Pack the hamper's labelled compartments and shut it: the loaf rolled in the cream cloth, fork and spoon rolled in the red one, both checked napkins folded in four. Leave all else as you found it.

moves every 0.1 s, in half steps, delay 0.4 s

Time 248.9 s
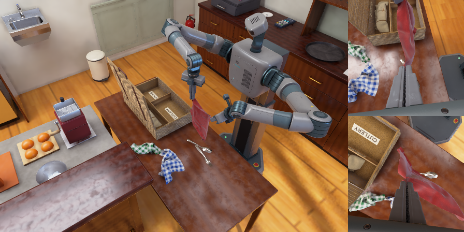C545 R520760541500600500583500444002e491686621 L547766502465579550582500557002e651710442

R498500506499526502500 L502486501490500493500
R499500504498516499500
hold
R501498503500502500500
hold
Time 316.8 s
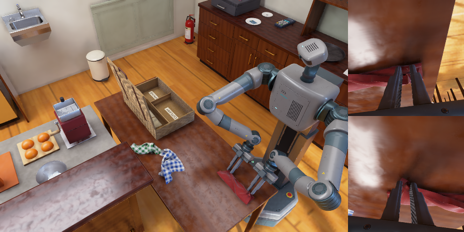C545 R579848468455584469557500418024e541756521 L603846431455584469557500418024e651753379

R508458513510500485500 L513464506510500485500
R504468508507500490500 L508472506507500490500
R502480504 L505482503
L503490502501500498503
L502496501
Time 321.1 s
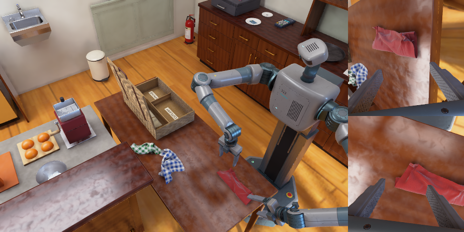C545 R571817466505600504569499428086e532727538 L597829405458571556551570450100e706754366

R498512496493460503496 L497490522493472468500e448456498
R499510494492460504500 L499492523493472468500e447458500
R498512496494458505497 L499496523493472468500
R496512495494458505500 L499494523492472470500
R499514494493458503500 L501496523492470470500
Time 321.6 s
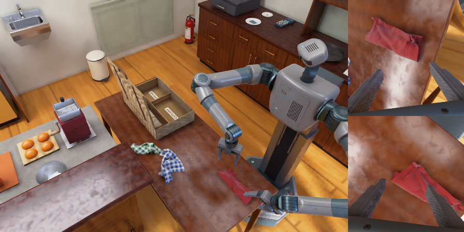C545 R570820465503600501588498453086e532728538 L596827409465583544575553460100e700745365

R499514494494460501500 L500498524493468471500
R499514494494462501496 L500500524495466475500
R496514495493464500500 L497502525498464479500
R499514494493464500500 L496504527499462484500
R499514494493464500500 L498506528500460486500
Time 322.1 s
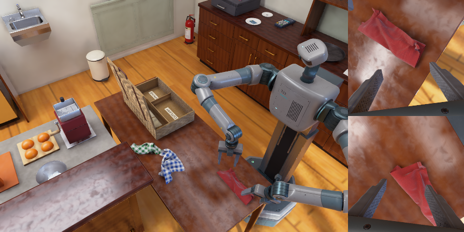C545 R570823463500600496598499482081e532730538 L595826413477591533592532476100e689737365

R500514493494464498496 L497508529499460487500
R497516493494466498500 L498510528499460487500e463492508
R498516492492466497500 L498512528499460487500
R497518493494466498500 L500516529499460487500
R499520494494466498495 L501518527499460487500
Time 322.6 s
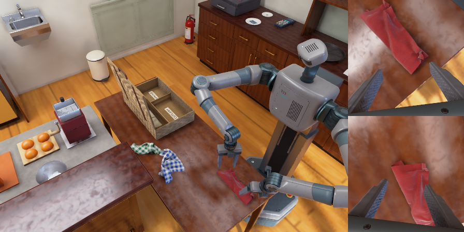C545 R569826462502600492600499510073e531733539 L595827418482595527598518502100e680734367

R500522493494466498500 L500520524499460487500
R500524493493466500500 L500522522500460486500
R503526495492464497500 L498524520500460486500
R503530495494466498497 L497528518501462488497e462508513
R503540495494476498500 L497538515498470492500e466516511
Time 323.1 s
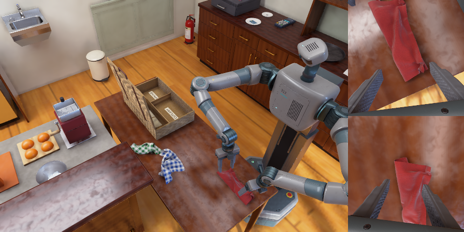C545 R568830460506599489594498535068e531737541 L594831424484597521595509531100e673733368

R505552496496486499500e505532489 L498550513499482494500
R507562497 L498560513
R505560496 L498562511
R504554498 L500554507
R503540499 L499542504
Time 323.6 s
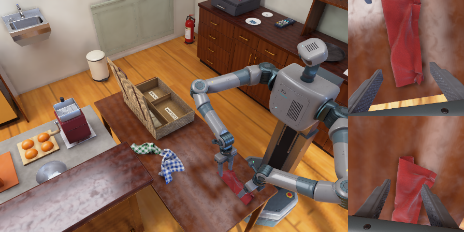C545 R569837458510599486583499555065e531742541 L594838427488598517584501555100e665735371

R503522499 L499522504
L501510503
R503500502
hold
hold
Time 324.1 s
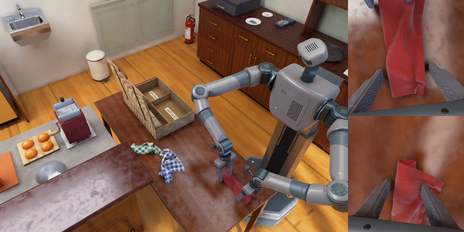C545 R569849457511598486582499557065e532749539 L593849429489598517583500556097e661743372

hold
R501498503500500500497 L502498501500500500497
L500498500
R502498501500500500497 L500498500500500500497
hold
R502498501500500500497 L501498503500500500497
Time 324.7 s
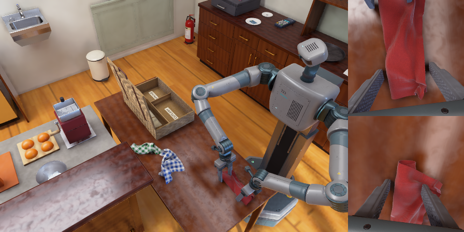C545 R570850457510598486582500557065e532750539 L593850429489598517583500556097e661744373

hold
R501498503500500500497 L501498503500500500497
hold
R501500503500500500497 L500498500499500502497
hold
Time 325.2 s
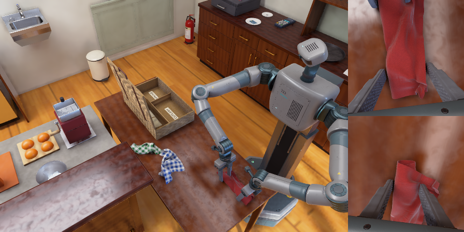C545 R570850457510598486582499557056e532750539 L593850428489598517583500556087e661744373

R502498501500500500497 L502498501500500500497
R502498501
R502498501499500502497 L501498503500500500497
hold
L501498503500500500497
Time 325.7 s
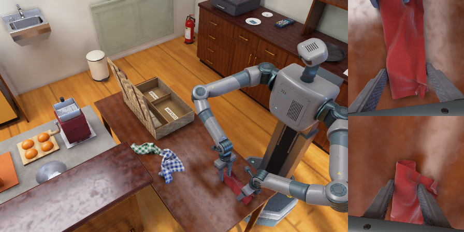C545 R569850457511598486582499557050e532750539 L593850428488598517583500556081e661744373

hold
hold
hold
R501498503500500500497 L502498501500500500497
hold
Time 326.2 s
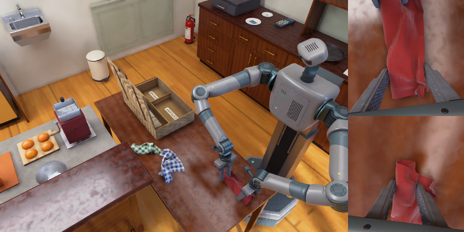C545 R570850457510598486582500557044e532750539 L593850428488598517583500556072e661744373

R501498503500500500497 L500498500500500500497
hold
R500498500500500500497 L502500501500500500497
L501500503500500500497
hold
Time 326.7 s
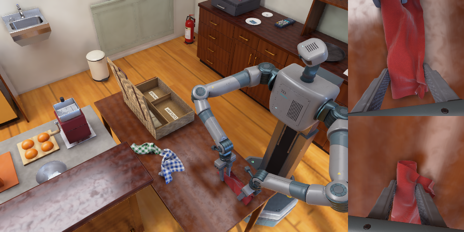C545 R570850457510598486582500557039e532750539 L592850428488598517583500556069e661744373

L501498503499500502497
hold
hold
hold
hold
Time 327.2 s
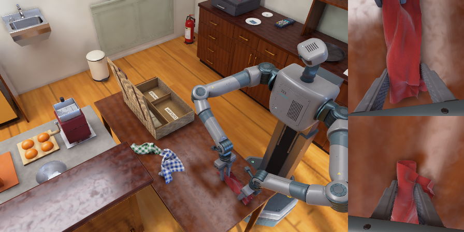C545 R569850457510598486582500557035e532750539 L592850428488598518582500557061e661744373

hold
R502498501500500500497 L501498503500500500497
hold
R501498503500500500497 L502498501500500500497
R501498503 L502498501
R501498503500500500497 L502498501500500500497
hold
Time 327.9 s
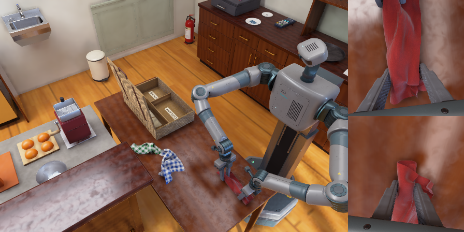C545 R569850457510598486582500557033e532750539 L592850428488598517582500557058e661744373

hold
hold
R502498501500500500497 L501498503500500500497
hold
R502498501500500500497 L501498503500500500497
hold
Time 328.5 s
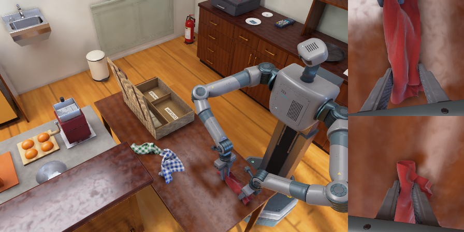C545 R569850457510598486582499557027e532750539 L592850428488598517583500557052e661744373

hold
R501500503
hold
hold
hold
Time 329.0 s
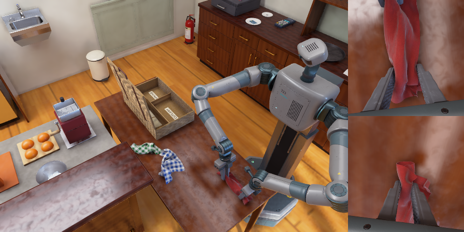C545 R569850457510598486582499557023e532750539 L592850428488598518582500557046e661744373

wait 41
L502498501499500502497
hold
L502498501500500500497
hold
L501498503500500500497
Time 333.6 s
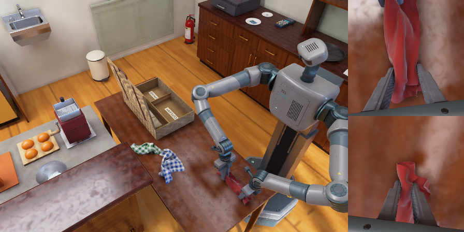C545 R569850457510598486582499557023e532750539 L592850428488598518582500557046e661744373

hold
R502498501499500502497
hold
R502498501500500500497 L502498501
hold
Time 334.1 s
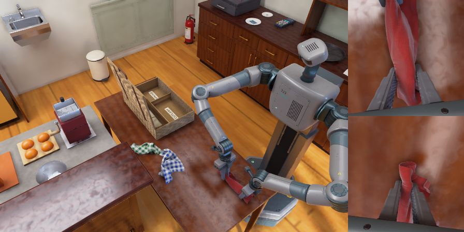C545 R569850457510598486582499557021e532750539 L592850428488598518583500557037e662744373

hold
hold
hold
hold
hold
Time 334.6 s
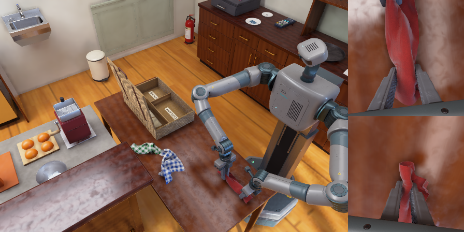C545 R570850457510598486582499557018e532750539 L592850428488598517583501556037e662744372

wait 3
L501498503500500500497
hold
hold
L502498501498500499497
hold
R502500501499500502497 L502498501500500500497
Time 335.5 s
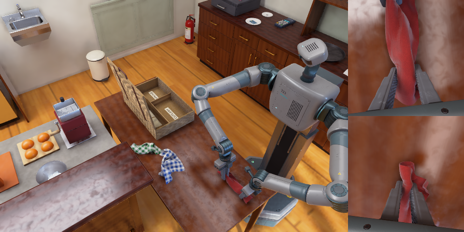C545 R569850457510598486582499557017e532750539 L592850428488598517582500557034e662744372

hold
L502498504500500500497
R502498501
hold
hold
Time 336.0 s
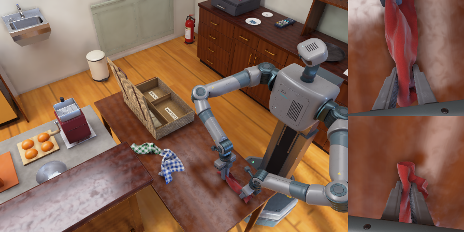C545 R569850457510598486582500557017e532750539 L592850428488598517582500557029e661744373

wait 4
R502490501 L502490501
R502480501 L502480501
R502466501 L501466503
R503458502 L501456503
R503452502 L501452503
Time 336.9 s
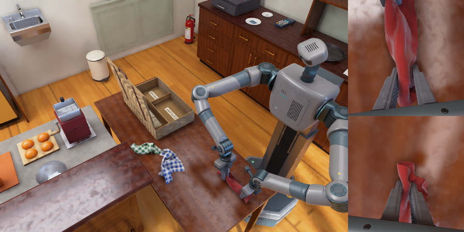C545 R570850457510599486582500557017e532750539 L592850428488598517582500557027e661744373

R505452503 L502452504
R503458502 L502458504
R503468502 L501468503
L501480503
R502490501
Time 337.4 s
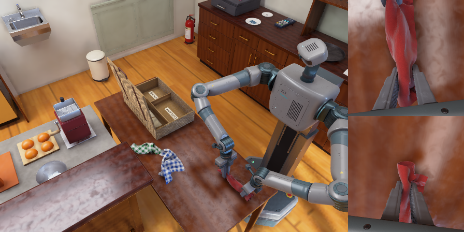C545 R570843457510599486582500557017e532747540 L592844428488598517582500557027e663740372

hold
hold
hold
hold
hold
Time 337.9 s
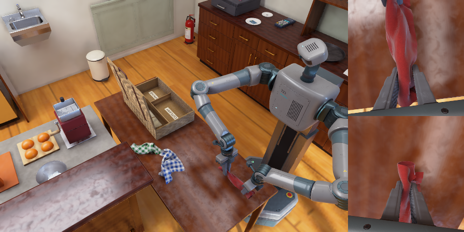C545 R570837457510599486582500557017e531743540 L592838428488598517582500557027e664737371

R502484501 L501482503
R503466502e501494498 L502466504e503478499
R503444502e495464507 L503444502e507462497
R504430505e495452507 L505428503
R502420504 L503418502
R504416505 L505416503
R502416504 L503416502
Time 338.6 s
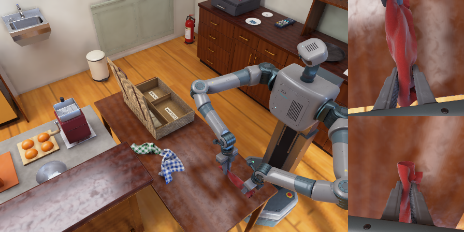C545 R570834457510599486582500557017e531742541 L592835428488598517582500557027e664736371

R502418504 L503414502
R502416504e502450508 L505414503
R502420504e503452507 L505418503
R502432504e503458507 L505432503
R502448504 L503446502
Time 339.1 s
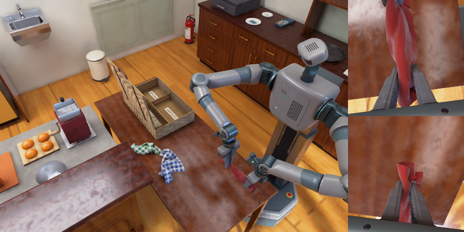C545 R571817458510598485582500557017e531731543 L593818428488598517582500557027e667726371

R501468503 L503468502
L502484501
hold
R501498503
L501498503500500500497
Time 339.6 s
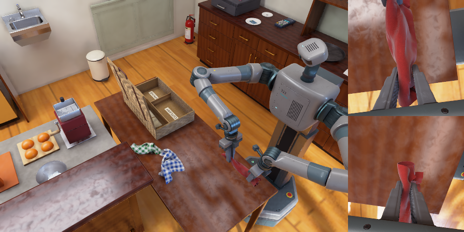C545 R571803458510598485582500557017e531722544 L593803429488598517582500557027e670718371

hold
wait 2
B500498500
B500491500
B500481500
B500470500
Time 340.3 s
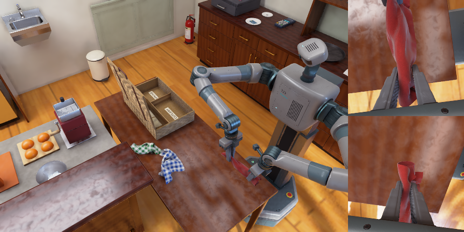C545 R571802458510598486582500557017e531721544 L593802428488598517582500557027e670717371

B500461500
B500453500
B500446500
B501441500
B501437500
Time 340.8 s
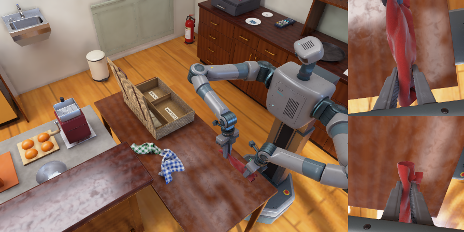C545 R566802465510599486582500557017e527720551 L588802436488598518582500557027e666717377

B500434500
B500432500
B500433500
B500435500
B500438500
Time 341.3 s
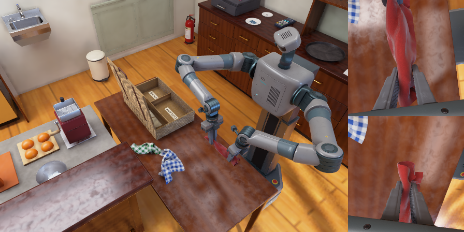C545 R548802492510599486582500557017e510720575 L570802462488598517582500557027e649717402

B501443500
B501450500
B500458499
B500466499
B500475500
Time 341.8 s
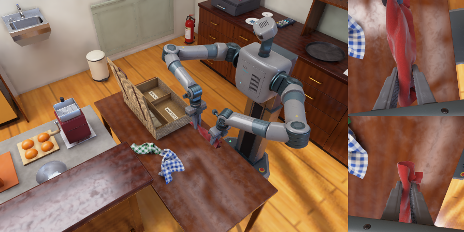C545 R527802522510598486582500557017e489720605 L549802492488598517582500557027e628717432

L507498497 B500484501
hold
hold
B500500500
hold
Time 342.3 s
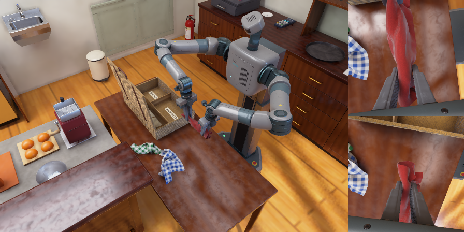C545 R516802538510598485582500557017e477721623 L538802508488598517582500557027e616717449

hold
hold
hold
hold
hold
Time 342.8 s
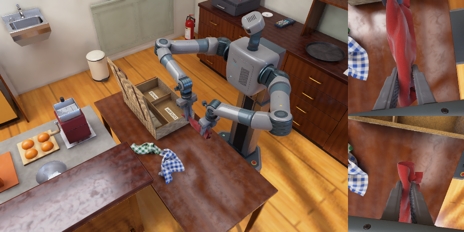C545 R516802537510599486582500557017e476721624 L538802508488598517582500557027e615717451

B500496500
B500485500
B500472501
B500464501
B500468500
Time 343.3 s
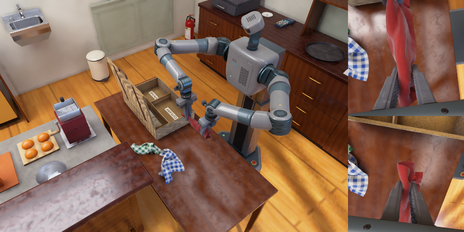C545 R516802538510598486582500557017e476721624 L538802508488598517582500557027e615717451

B500483499
hold
B500502500
B500501501
B500499501
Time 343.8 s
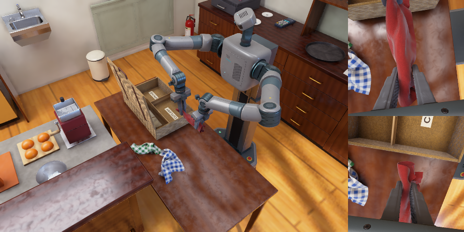C545 R506802552510598485582500557017e468721636 L529802522488598517582500557027e607717462

B500497500
B500495499
B500495499
B500495500
B500495501
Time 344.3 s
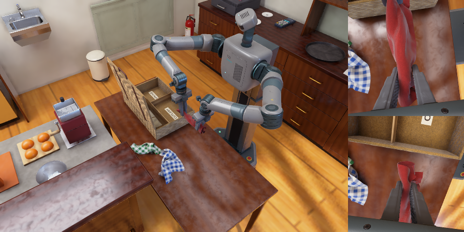C545 R508802549510599486582500557017e467720636 L531802519488598518582500557027e607717463

B500495501
B500494500
B500493500
B500493500
B500492500
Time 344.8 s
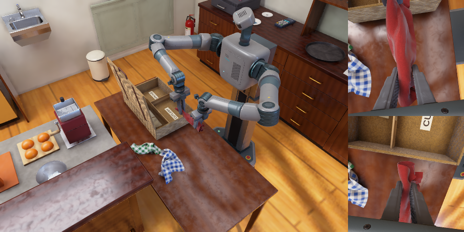C545 R506802552510599486582500557017e466721638 L528802522488598517582500557027e605717465

B500492500
B500492500
B500491500
B500490500
B500490500
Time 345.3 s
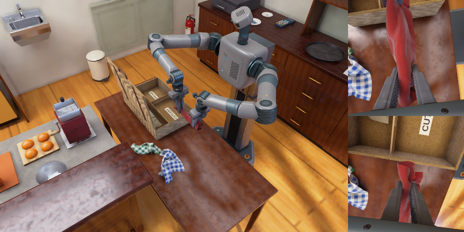C545 R504802555510599486582500557017e464721641 L526802526488598517582500557027e603717468

B500490500
B500490500
B500490500
B500490500
B500489500
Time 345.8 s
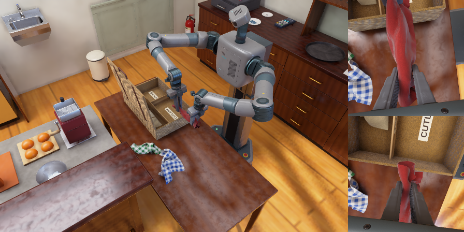C545 R501802560510599486582500557017e461721645 L523802530488598517582500557027e601717472

B500489500
B500489500
B500489500
B500489500
B500489500
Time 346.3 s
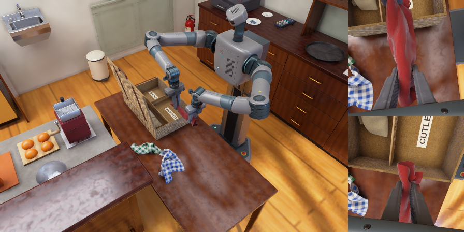C545 R497802564510599486582500557017e458721650 L520802535488598517582500557027e597717477

B500490500
B500490501
B500489500
B500489500
B500490500
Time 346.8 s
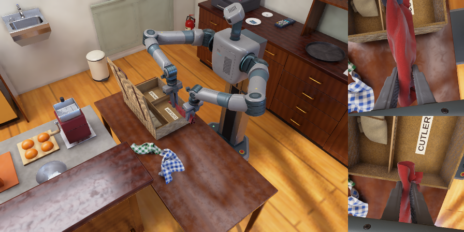C545 R494802569510599486582500557017e454721655 L517802540488598517582500557027e594717482

B500490500
B500490500
B500491500
B500491500
B500491500
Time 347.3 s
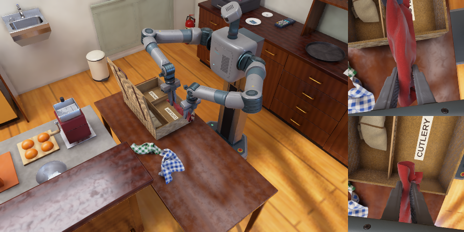C545 R491802574510598486582500557017e451721659 L513802544488598517582500557027e591717486

B500492501
B500493500
B500493500
B500493500
B500493500
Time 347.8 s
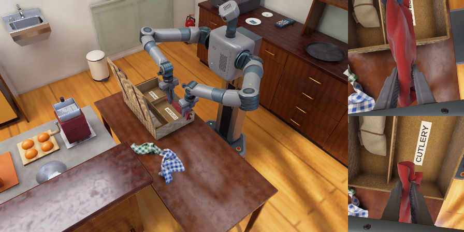C545 R488802578510599486582500557017e448721664 L511802548488598517582500557026e588717491

B500494500
B500495500
B500495500
B500496500
B500497500
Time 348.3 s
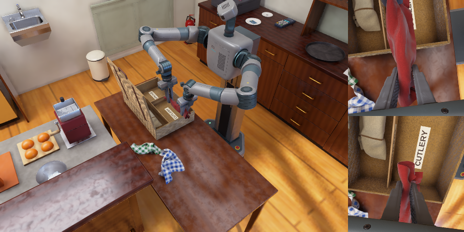C545 R486802581510599486582500557017e446721667 L508802551488598517582500557026e586717494

B500497500
hold
B500498500
hold
B500498500
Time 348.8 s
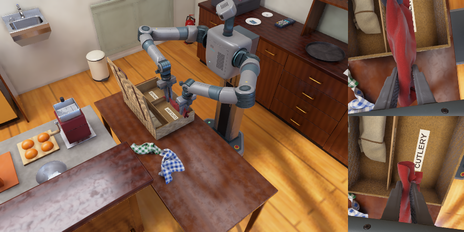C545 R485802583510598486582500557017e445721669 L507802553488598517582500557026e584717496

B500491500
B500476501
B500460501
B499451500
B499451500
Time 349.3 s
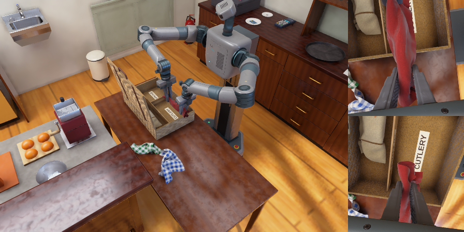C545 R484802584510599486582500557017e444721670 L507802554488598517582500557026e584717497

B500458500
B500473500
B500490500
hold
hold
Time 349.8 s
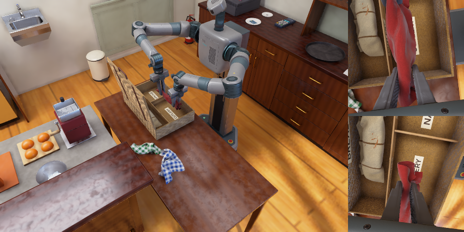C545 R470802604510598485582500557017e432721687 L493802575488598517582500557026e572717514

hold
hold
hold
hold
hold
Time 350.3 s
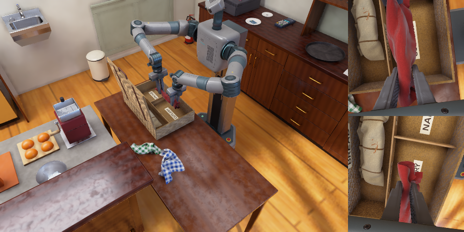C545 R470802604510599486582500558017e429720691 L492803575488598518582500557026e569717519

hold
hold
hold
hold
hold
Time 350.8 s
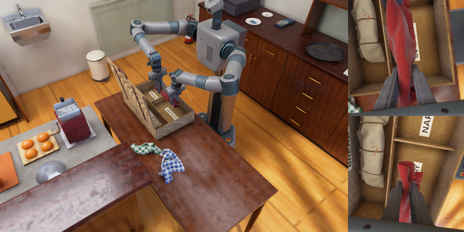C545 R468802606510598486582500557017e428721692 L491802577488598517582500557026e569717519

hold
hold
R499508502499500502500 L499506502499500502500
R494518501497500505500 L494516501497500505500
R490532500495502507500 L490532500495500507500
R488540499494502508500 L488540499494502508500
